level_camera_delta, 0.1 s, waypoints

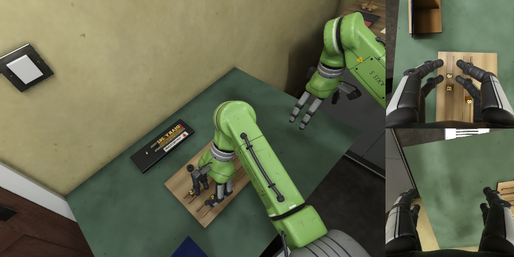R 293 573 466, 0 100 0, -82 0 -58, 126, tips 18 -74 147, 18 74 147, -18 74 147, -18 -74 147. L -54 609 232, -33 89 -31, -68 0 73, 24, tips 18 20 147, 18 -20 147, -18 -20 147, -18 20 147. Base. Camera 703, -12 79 60, 99 16 0

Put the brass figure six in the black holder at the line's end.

R500500501500500500500 L498525503500500499499i500501500m500500500r500501500 B501500500
